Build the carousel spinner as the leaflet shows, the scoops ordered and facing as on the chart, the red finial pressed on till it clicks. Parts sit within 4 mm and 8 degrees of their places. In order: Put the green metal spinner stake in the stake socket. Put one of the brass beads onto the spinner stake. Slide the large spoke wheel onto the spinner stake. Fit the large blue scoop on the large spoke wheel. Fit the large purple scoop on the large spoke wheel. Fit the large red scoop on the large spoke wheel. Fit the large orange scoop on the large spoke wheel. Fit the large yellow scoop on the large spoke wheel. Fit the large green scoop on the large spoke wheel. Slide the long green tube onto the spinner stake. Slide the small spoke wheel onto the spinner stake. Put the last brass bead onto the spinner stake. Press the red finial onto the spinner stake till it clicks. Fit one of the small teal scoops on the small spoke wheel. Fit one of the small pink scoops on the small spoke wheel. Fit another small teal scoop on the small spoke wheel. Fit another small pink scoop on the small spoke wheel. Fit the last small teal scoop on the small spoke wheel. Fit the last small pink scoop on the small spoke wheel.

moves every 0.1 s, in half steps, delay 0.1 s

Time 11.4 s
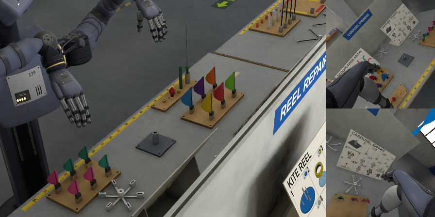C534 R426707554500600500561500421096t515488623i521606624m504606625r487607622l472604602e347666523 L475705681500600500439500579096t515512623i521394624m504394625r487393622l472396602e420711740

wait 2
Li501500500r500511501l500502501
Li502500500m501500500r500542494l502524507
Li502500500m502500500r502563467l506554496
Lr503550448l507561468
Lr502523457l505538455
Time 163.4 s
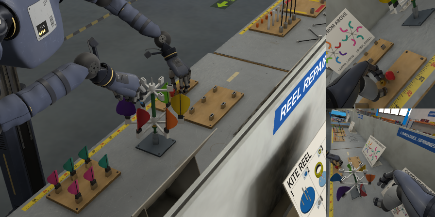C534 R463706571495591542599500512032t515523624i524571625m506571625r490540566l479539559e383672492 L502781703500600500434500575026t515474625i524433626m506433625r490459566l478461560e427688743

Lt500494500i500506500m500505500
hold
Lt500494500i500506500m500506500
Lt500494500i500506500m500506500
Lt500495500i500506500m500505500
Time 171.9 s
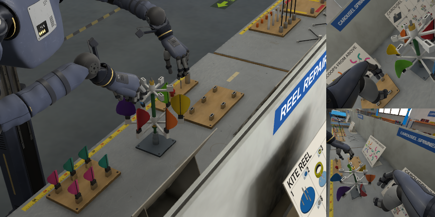C534 R463706571495591542599500512032t515523624i524571625m506571625r490540566l479539559e383672492 L500735657501600500427500569036t515479624i524428625m506428625r490460566l479461560e439684739

L507562586500466500500
L505562586500466500500
L501564588500466500500
L493564586500466500500
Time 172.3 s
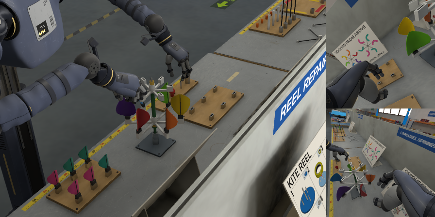C534 R463706571495591542599500512032t515523624i524571625m506571625r490540566l479539559e383672492 L502749676500600500412500548036t515479624i524428625m506428625r490460566l479461560e430680746

L485562580500468500500
L477556568500470500500
L469552554500474500500
L470544538502480500500
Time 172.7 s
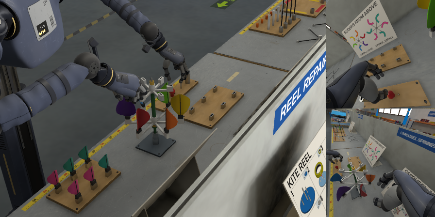C534 R463706571495591542599500512032t515523624i524571625m506571625r490540566l479539559e383672492 L499762692500600499404500526036t515479624i524428625m506428625r490460566l479461560e422680749

L480530520502488500500
L492514508e496504500
L498506502e504496502
Le502498500
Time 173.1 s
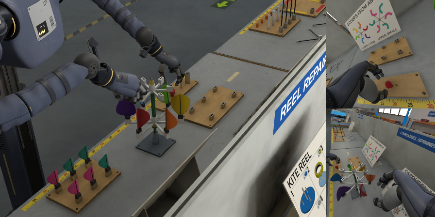C534 R463706571495591542599500512032t515523624i524571625m506571625r490540566l479539559e383672492 L495768697500600500402500519036t515479624i524428625m506428625r490460566l479461560e417683749

R500498500
hold
L498506500
L500516498
